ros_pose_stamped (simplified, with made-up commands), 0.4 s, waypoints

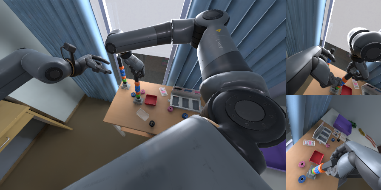R 529 -203 340, 13 7 -99, -74 -65 -14, 22, tips 17 28 123, 25 67 125, 6 66 124, -14 42 56. L 523 -48 454, -12 -77 -63, -99 7 10, 33, tips 17 -12 124, 27 -80 125, 6 -44 75, -13 -40 67. Base. Head -27 56. Camera 113 -33 765, 50 -26 -83, -46 -89 0
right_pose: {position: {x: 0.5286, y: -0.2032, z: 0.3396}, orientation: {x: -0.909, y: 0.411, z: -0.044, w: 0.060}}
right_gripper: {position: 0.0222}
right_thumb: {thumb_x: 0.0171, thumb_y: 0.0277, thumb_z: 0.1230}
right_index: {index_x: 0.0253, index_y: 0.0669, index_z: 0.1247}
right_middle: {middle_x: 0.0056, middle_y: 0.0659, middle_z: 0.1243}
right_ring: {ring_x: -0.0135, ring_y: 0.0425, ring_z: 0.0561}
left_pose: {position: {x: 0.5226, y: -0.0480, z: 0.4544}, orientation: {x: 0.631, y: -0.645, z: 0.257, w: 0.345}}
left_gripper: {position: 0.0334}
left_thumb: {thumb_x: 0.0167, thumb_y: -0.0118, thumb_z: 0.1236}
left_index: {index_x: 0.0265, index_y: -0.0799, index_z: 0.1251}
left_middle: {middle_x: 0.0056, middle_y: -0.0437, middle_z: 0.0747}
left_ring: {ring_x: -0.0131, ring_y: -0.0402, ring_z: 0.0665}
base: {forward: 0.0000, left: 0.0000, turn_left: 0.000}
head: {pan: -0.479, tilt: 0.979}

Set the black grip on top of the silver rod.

right_pose: {position: {x: 0.5279, y: -0.2028, z: 0.3354}, orientation: {x: -0.909, y: 0.411, z: -0.044, w: 0.060}}
right_gripper: {position: 0.0069}
right_thumb: {thumb_x: 0.0206, thumb_y: 0.0469, thumb_z: 0.1170}
right_index: {index_x: 0.0243, index_y: 0.0541, index_z: 0.1208}
right_middle: {middle_x: 0.0056, middle_y: 0.0548, middle_z: 0.1194}
right_ring: {ring_x: -0.0134, ring_y: 0.0423, ring_z: 0.0563}
left_pose: {position: {x: 0.5225, y: -0.0479, z: 0.4544}, orientation: {x: 0.634, y: -0.642, z: 0.258, w: 0.344}}
left_gripper: {position: 0.0336}
left_thumb: {thumb_x: 0.0174, thumb_y: -0.0120, thumb_z: 0.1236}
left_index: {index_x: 0.0267, index_y: -0.0801, index_z: 0.1251}
left_middle: {middle_x: 0.0056, middle_y: -0.0441, middle_z: 0.0745}
left_ring: {ring_x: -0.0133, ring_y: -0.0400, ring_z: 0.0657}
base: {forward: 0.0004, left: 0.0000, turn_left: -0.001}
head: {pan: -0.476, tilt: 0.978}
